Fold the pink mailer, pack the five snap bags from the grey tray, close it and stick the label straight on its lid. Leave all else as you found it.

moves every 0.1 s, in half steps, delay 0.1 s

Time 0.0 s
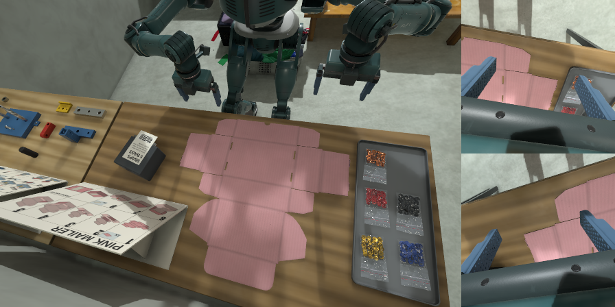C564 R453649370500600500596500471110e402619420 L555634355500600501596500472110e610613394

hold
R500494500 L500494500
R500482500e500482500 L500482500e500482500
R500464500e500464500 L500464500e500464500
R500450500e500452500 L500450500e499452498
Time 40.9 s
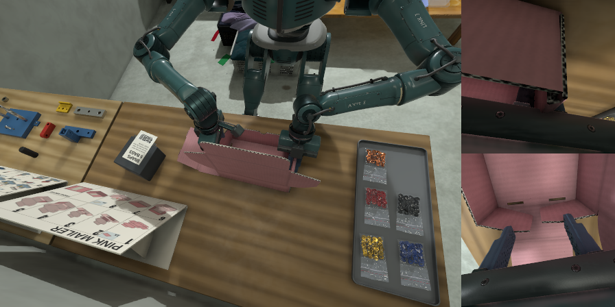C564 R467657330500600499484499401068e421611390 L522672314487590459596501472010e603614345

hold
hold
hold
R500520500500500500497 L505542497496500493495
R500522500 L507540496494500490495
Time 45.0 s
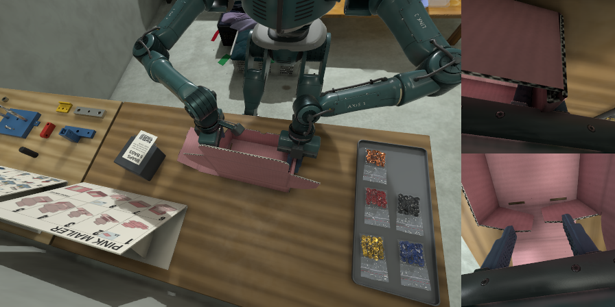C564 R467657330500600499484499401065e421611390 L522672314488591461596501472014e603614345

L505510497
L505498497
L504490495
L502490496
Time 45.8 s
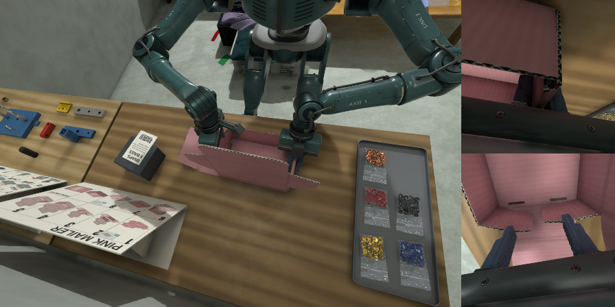C564 R467657330500600499484499401065e421611390 L523670314489591459596500472014e603613345

L499502498500500500514
L496502498
L493502497498502501500
L493502497
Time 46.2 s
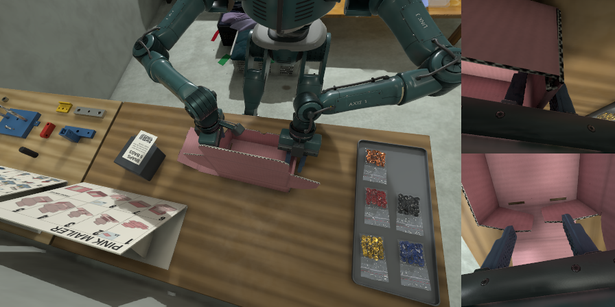C564 R467657330500600499485499401065e421611390 L522670314488590459596500472028e603613345

L495504496498502501500
hold
hold
hold
L499502498
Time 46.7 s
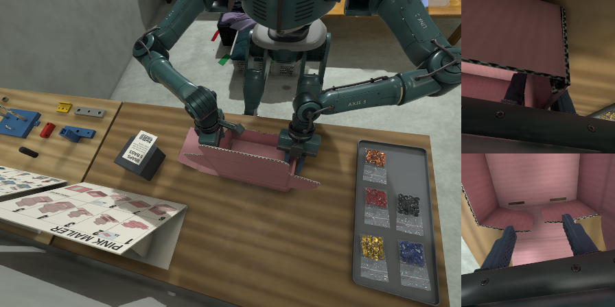C564 R467657330500600499485499401065e421611390 L521670313487590458596500471028e603613345

L499504498500500500493
L499510498
L501516497500500500494
L502520499
L502524499502500499497
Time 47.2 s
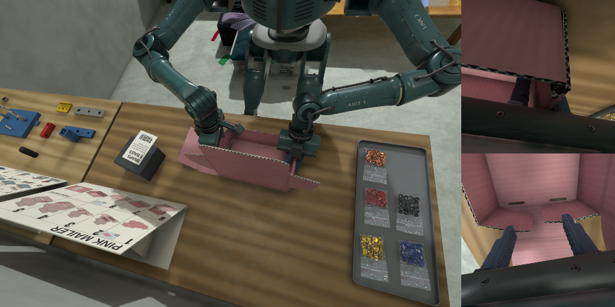C564 R467657330500600499485499401065e421611390 L521670313487590458596500471019e603614345

L502524499
L501524497500500500497
hold
L501524497499500498494
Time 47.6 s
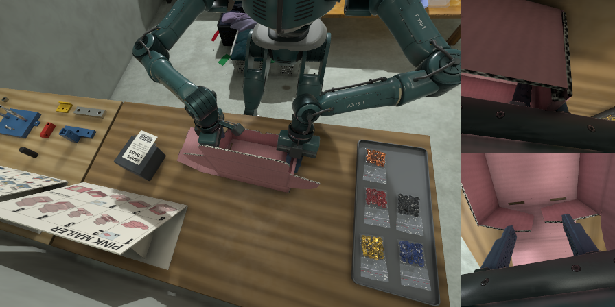C564 R467657330500600499484499401065e421611390 L521671313487590459596501471015e603614345

L501526497
L499526498499502498495
L499528498
hold
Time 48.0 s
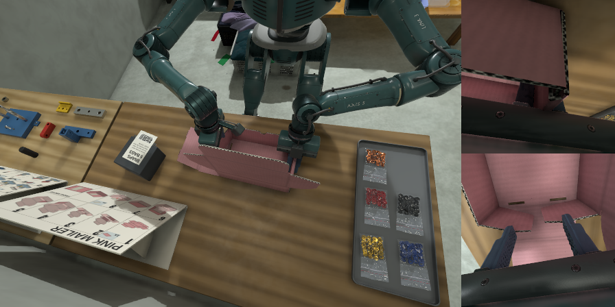C564 R467657330500600499484499401065e421611390 L522671313488590459596500472010e603614345

L497532499
L497536499
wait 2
L500506493489502490510e487490494
L505480485479504477517
L503472482472504472500
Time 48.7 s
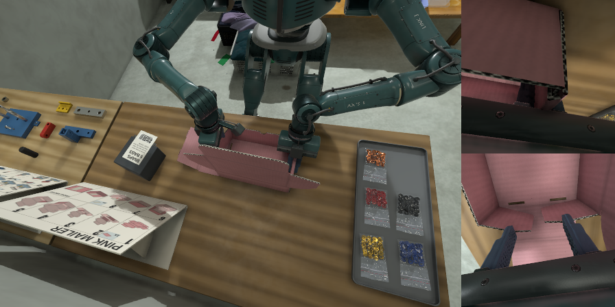C564 R467657330500600499485499401065e421611390 L522671313490590458596497471012e602614345

L501480483473502474500
L500496488483500482495
L499506494493500492500
L499516498
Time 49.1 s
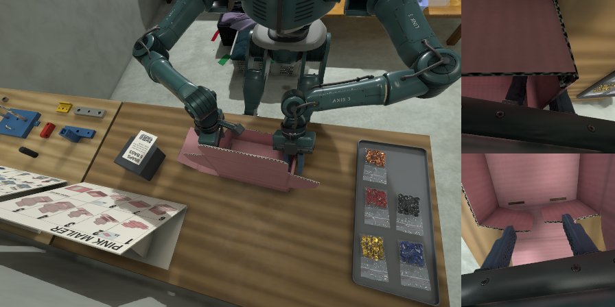C564 R467657330500600499485499401065e421611390 L522667310504583444593477472027e595611342

L500526500500500500505
L499530498
L499534498
L499540498
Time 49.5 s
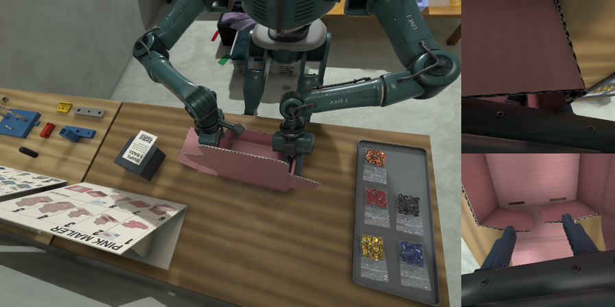C564 R467657330500600499484499401065e421611390 L522669310504582443593476472023e595612343

L500544500
L499544498
hold
hold
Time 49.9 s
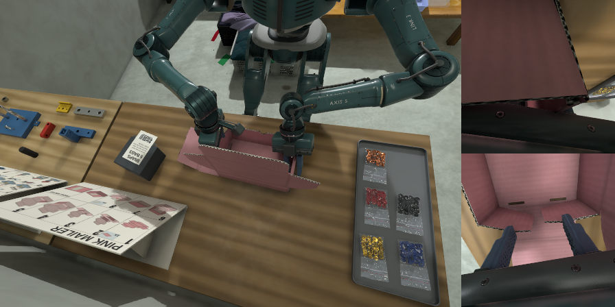C564 R467657330500600498484498401065e421611390 L523670310505583444593477473024e594613343

R506520499504516500500 L498528504508502509490
R508512498504528500460 L497518511517500520500
R501488502503508501460 L495520515521502527487e541506510
R485462509502474499460 L496524516521502523491
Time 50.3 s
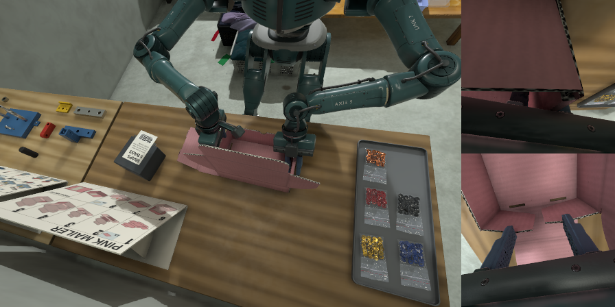C564 R468657330500600500474500404057e421611389 L522670311495587451595490472015e600613344

R469462514499440498460 L498524513514500512500
R459484517500420500460 L501522509505500501497
R456500519500410500466
R455502518500406500500
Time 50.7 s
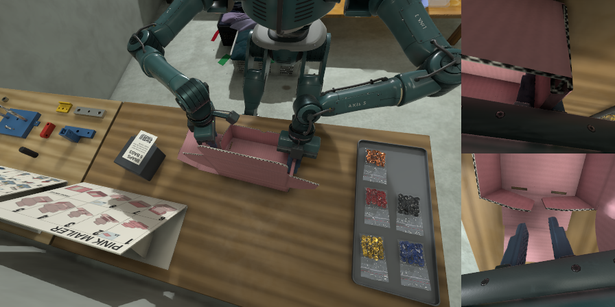C564 R461652333500600500519500402020e415608394 L521671313487590458596501472009e603613345

R456502519500406500500
R456502519500408500500
R451504520500410500500
R446508518499416498500
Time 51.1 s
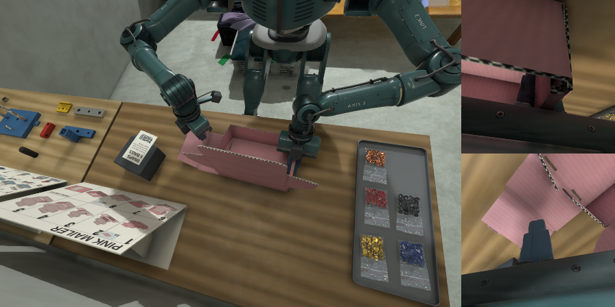C564 R451652337500600499576499435000e409607401 L521671313487590458596500471009e603613345

R430518519498438492500
R412530517496460489500
R406544514494480482500
R417556510493492481500
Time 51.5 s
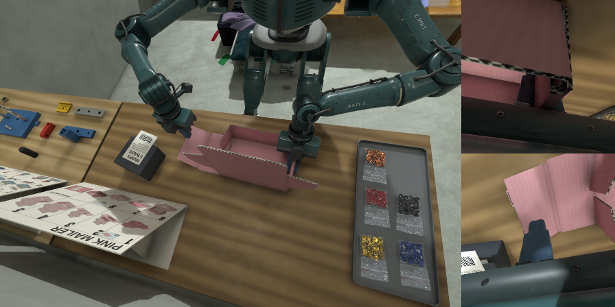C564 R438655341505600498595494468000e403608410 L521671313487590458596500471009e603613345

R445570505494500482500
R474574499495502484500
R492552498497500490500
hold
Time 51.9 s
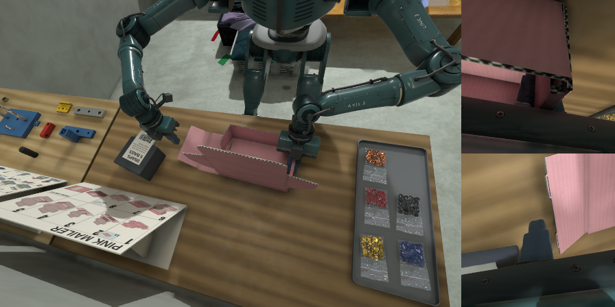C564 R426668342519598495594481471000e400613419 L521671313487590458596500471009e603613345

hold
hold
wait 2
R502500499
R503500501
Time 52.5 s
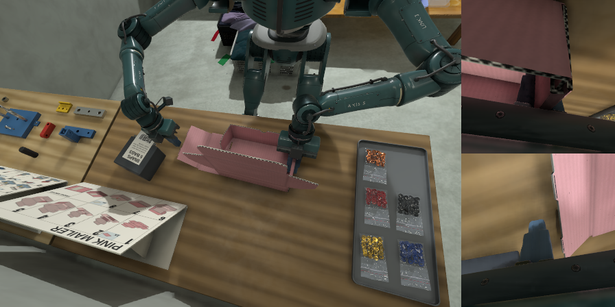C564 R425671342520598494594479472000e400614420 L521671313487590458596500471009e603613345

hold
R500500500
hold
hold
R519496500500502496500
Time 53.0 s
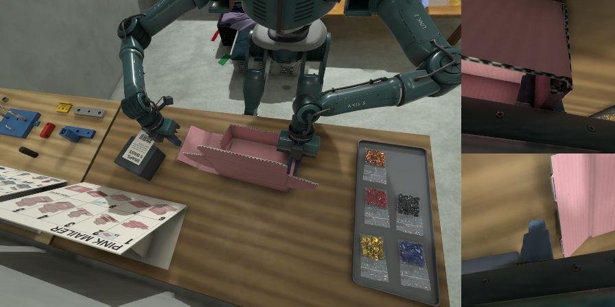C564 R426670342520598494594479472000e400614420 L521671313487590458596500471009e603613345

R535490500499504494540
R531486500499502494540
R515484498500500500540
R528492493505500513540
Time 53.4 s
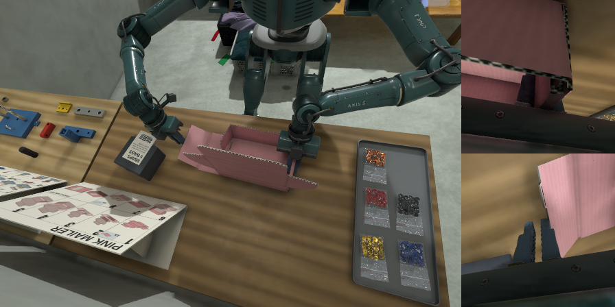C564 R430668343523597493592476470014e400614420 L521671313487590458596500471009e603613345

R540504485509500527536
R540534485511500531500
R526556489508500525500
R514570496509500518500
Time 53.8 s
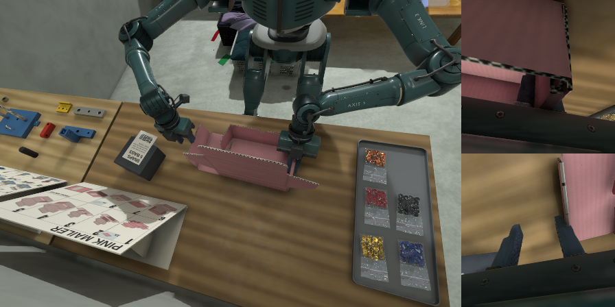C564 R437668341507600497595493470051e403613412 L521671313487590458596500472009e603613345

R509540495503500510500
R509512495
R510504494501500502500
R507498496
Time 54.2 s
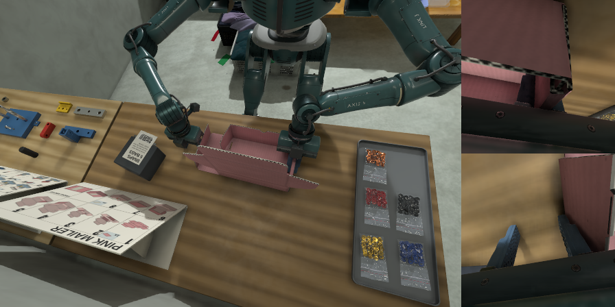C564 R439676340500600500595500470054e406616408 L521671313487590458596500472009e603613345

R507492496
R507484496
R509476495
R513466495
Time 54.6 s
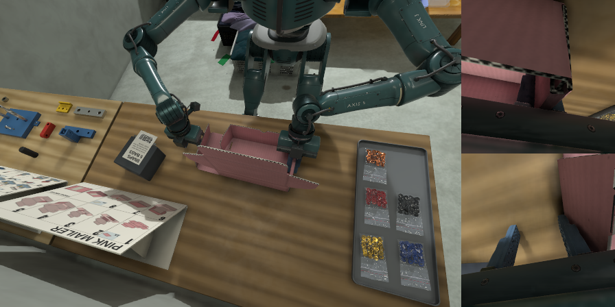C564 R439674340499600500595501470054e406615408 L521671313487590458596500472009e603613345

R518458491
R529450490497500490500
R538446486493500481500
R545444485487500463500
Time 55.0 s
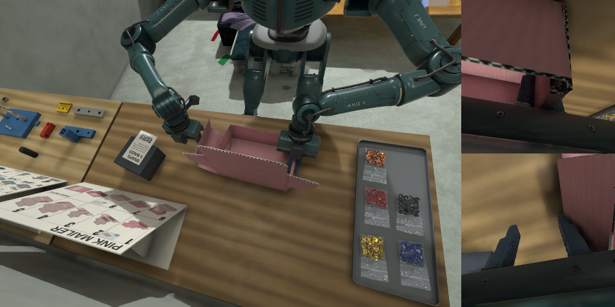C564 R443665339503600499595497469054e407612406 L521671313487590458596500472009e603613345

R548444483483498447500
R559456479479500438500
R576476471479500438500
R582498470484500454500
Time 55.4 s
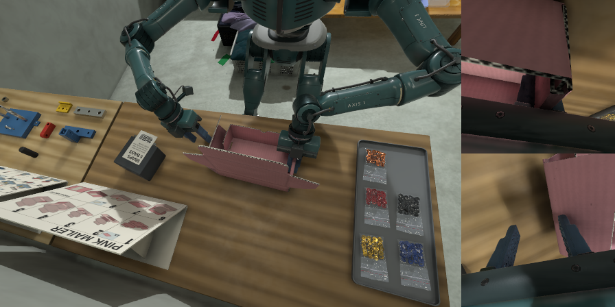C564 R454655335539591488587459472055e404614411 L521671313487590458596500472009e603613345

R576510471492500475500e518522483
R567520476499500498500
R554526482505500516500
R537528487511500531500
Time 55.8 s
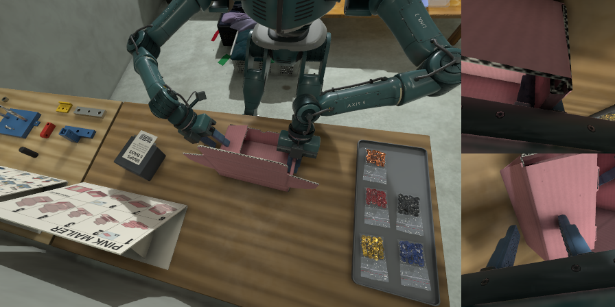C564 R470657330551584484581446475055e408619408 L521671313487590458596500472009e603613345

R520524490515500540495
R507520496516500546500
R501520497516500546484
R499522498516500546500
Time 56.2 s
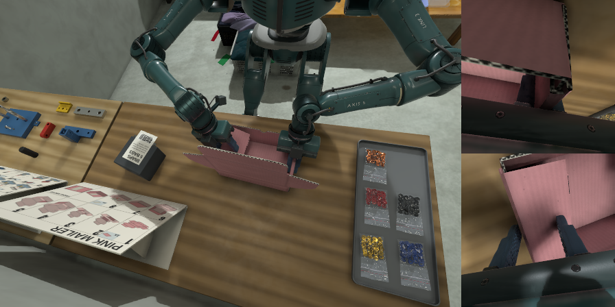C564 R474661329524597492592474471047e415615396 L521671313487590458596500472009e603613345

R499524498511500542490
R497528499493502532490
R496530500475500520490
R490528503466498520500
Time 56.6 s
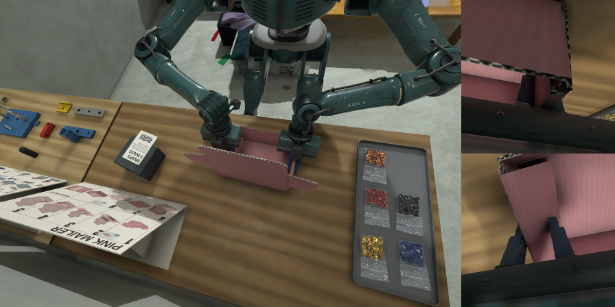C564 R471664329496600493595502469028e423610388 L521671313488590458596500472009e603613345

R490528506464498529495
R485524502467498534500
R483522499472496535500
R477522497477496532500
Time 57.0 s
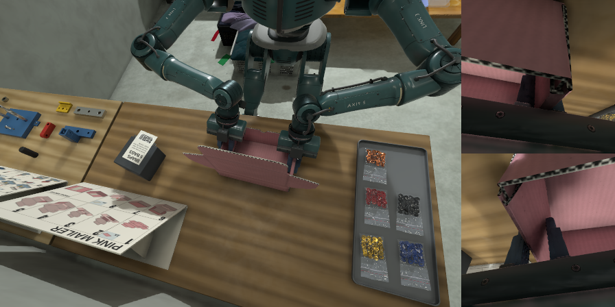C564 R470666329478592467595512470023e420610391 L521671313487590458596500472009e603613345

R475524496482496529500
R477530497490498518500
R485532498496500509503
R500498500503500498500 L499502498
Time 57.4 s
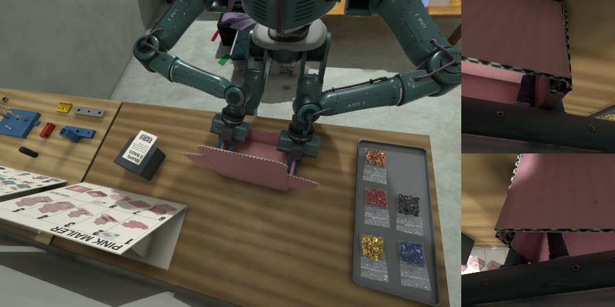C564 R467670329466582455593523471023e421611390 L521671313487590458596500472009e603613345

R504488500505500497497
hold
hold
R498500501
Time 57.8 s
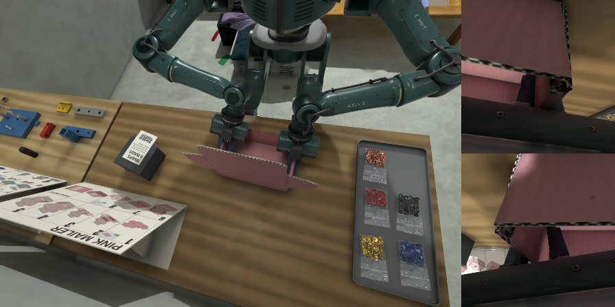C564 R468669329467584456593522471023e421611390 L521671313487590458596500471009e603613345

R497504502 L501504502
R489518502498502504500 L503510505
R485528502497502507500 L504516507
R488534503 L504518507
R490536503
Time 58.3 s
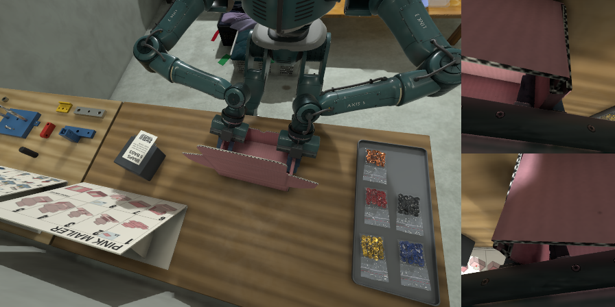C564 R467670329465582455593523471024e421612390 L521671313487590458596501471009e603613345

R490542503 L505518504
R490544503
R489542502501502502497
hold
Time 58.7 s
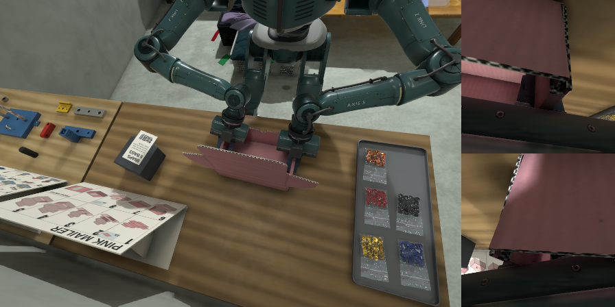C564 R467671329465583456593523470025e421612390 L521671313487590458596501472009e603614345

R489540502
hold
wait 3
R490510499499500505510 L504502502499502498508
R491486501499500505520 L504486502499502498535
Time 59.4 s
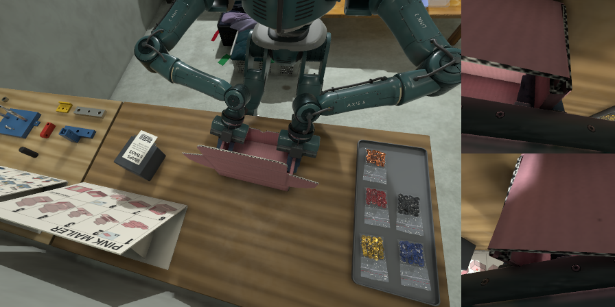C564 R467672329466583457593523470024e421612390 L521671313487590458596501472009e603614345

R492476498 L503478501
R499468503496498498500 L499470503500500500500
R509448523510500478500 L502454515511500498500
R517420544523502456500 L507432528520500495500
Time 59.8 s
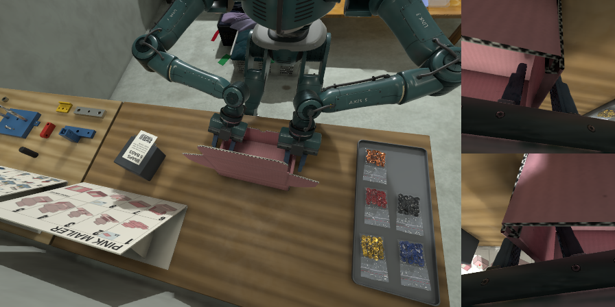C564 R466668330465583457592524470044e420610390 L522667314488590458596500471037e603612345

R502408555526500445500 L510420536524500493500
R477416555519494442500 L517426536525500492504e500458496
R441430554509490441500 L552460518521500492500e533472508
R421440552500488444500 L591496497518500494500e571490525
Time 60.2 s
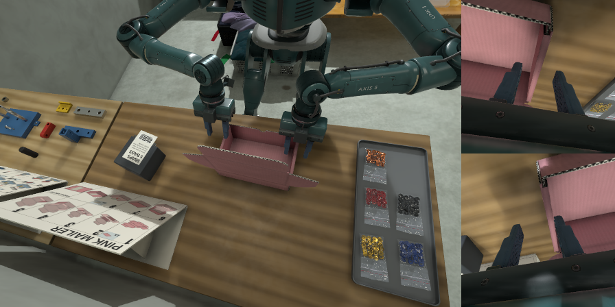C564 R465651339497596472596495473044e408604402 L524652321491596473596500471044e604604344

R442462532495492464500 L613516486516500495500e587500537
R478484511 L615518485514500496500
L615520485513500495500
L615520485513500495500
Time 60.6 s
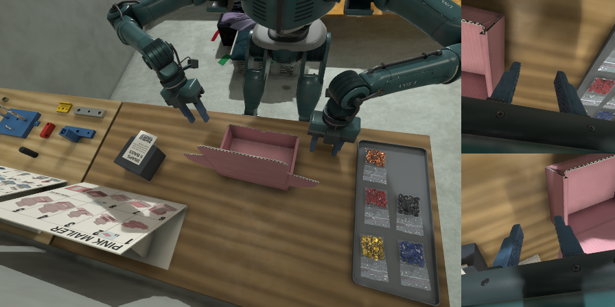C564 R454642346524593471593470478044e397604423 L548653319495599485596500471048e624603353

L616518487513498495500
L616518487513498495500
R500502500 L614518488515500494500
L606518486513500495500
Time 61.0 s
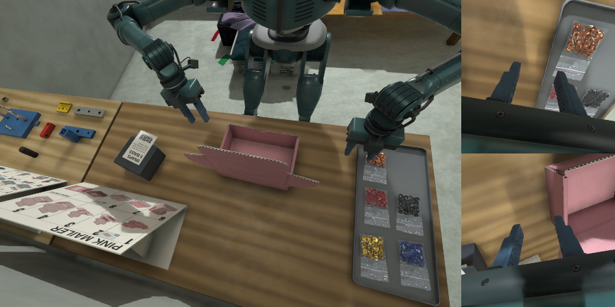C564 R454642346523593471593470478044e397604422 L572657316498600495596500471048e636603364

L567510491508500498500
L524504497
hold
L500502500
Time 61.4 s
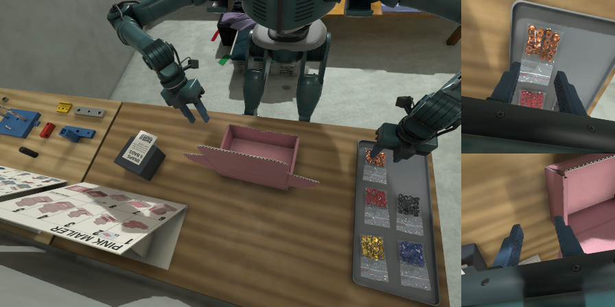C564 R454642346523593471593470478044e397604422 L584659315499600500596501471048e639603367

L500508500
L502538499499498498500e495502496
L502566499
L501570502
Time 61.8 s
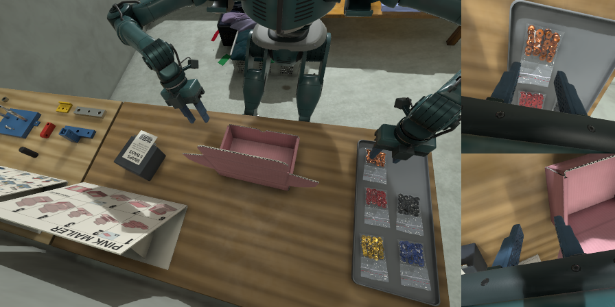C564 R454642346523593471593470478044e397603422 L584662315500600500596500471048e639604367

L501554502500500500460
L500532500500500500460
L500520500500500500460
L500512500500500500490
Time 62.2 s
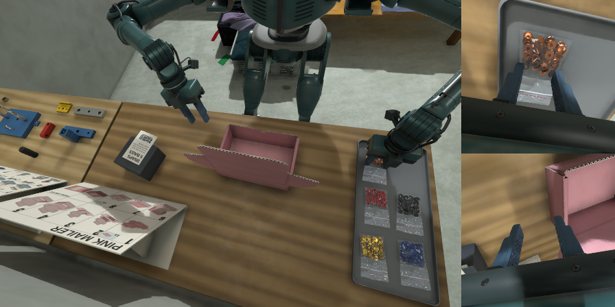C564 R454643346523593471593470478044e397603423 L584673315500600500596500472035e638606366

L503510501499500498490
L504510500501500497490
L503510501502500499490
L504510500502500499492
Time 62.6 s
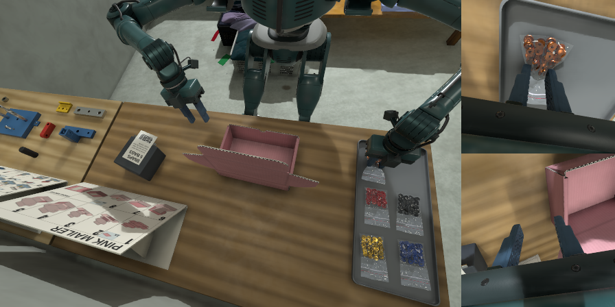C564 R454643346523593471593470478044e397603423 L583673315500600499596500471017e638607366

L504510500499500498492
hold
L505510501501498497500
L505510501502498499495
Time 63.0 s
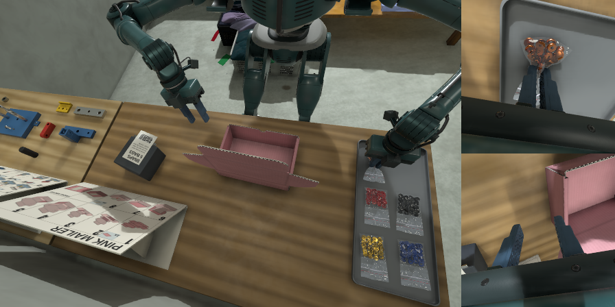C564 R454643346523593471593470478044e397603423 L583673315500600499596500471006e638607366

hold
L507512500501500497500
hold
hold
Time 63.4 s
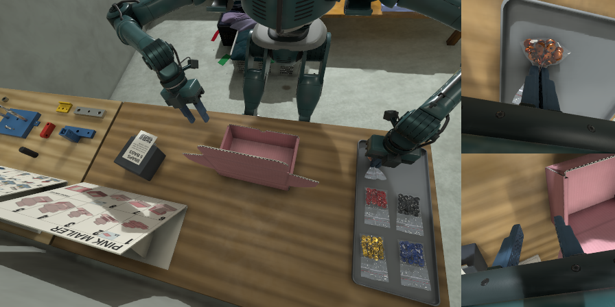C564 R454643346523593471593470478044e397603423 L583673315500600499596500472002e638607366

hold
hold
hold
hold
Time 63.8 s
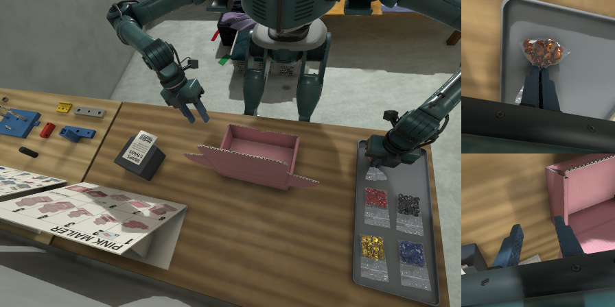C564 R454643346523593471593470478044e397603423 L583673315500600499596500472002e638607366

R503500498
hold
hold
hold
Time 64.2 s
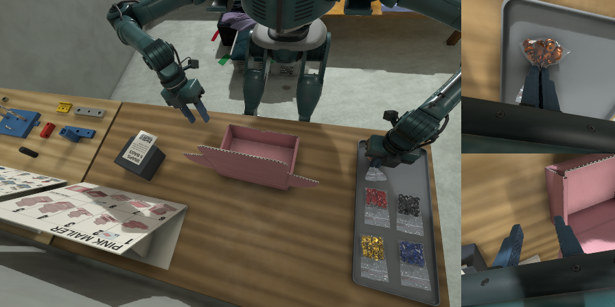C564 R454642346523593471593470478044e397603422 L583673315500600499596500472002e638607366

hold
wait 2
L505492501
L505468501
R500500500 L499424498
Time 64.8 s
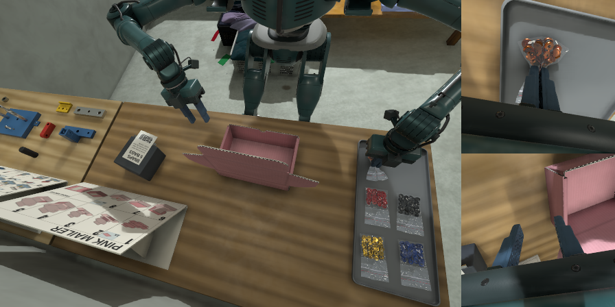C564 R454643346523593471593470478044e397603422 L584672315501600500596499472002e638606366

L491392501
L473390502498500501500
L455412506498500501500e482472478
L423440508497500502500
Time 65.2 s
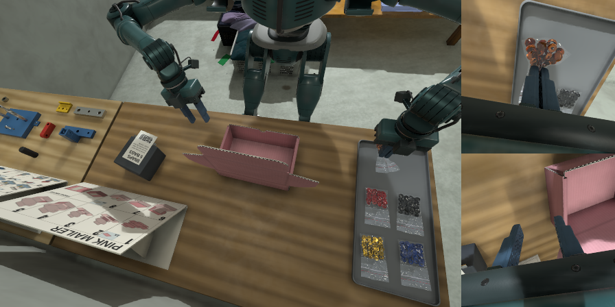C564 R454642346523593471593470478044e397603422 L580652315500600499596499472002e638602366

L399464511495500503500
L379480516494500501500
L373490517492500502500
L370492517492500502500e417496447
